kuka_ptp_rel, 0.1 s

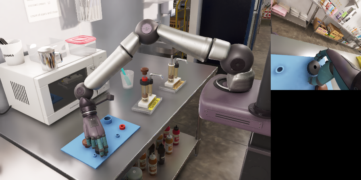R joints -13 75 30 62 4 64 -119, 479 337 26, 0 0 -100, -81 59 0, 65, tips 15 7 124, 24 86 125, 6 87 126, -10 40 66, -22 39 60. Torso joints 811. Base. Camera -24 889 660, 45 -76 -46, -87 -50 -3

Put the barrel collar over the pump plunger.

GRIP(58.5)
SET_thumb({thumb_x -0.1, thumb_y 5.5, thumb_z 0.3})
SET_index({index_x 0.0, index_y -5.0, index_z 0.0})
SET_middle({middle_x 0.0, middle_y -5.3, middle_z 0.8})
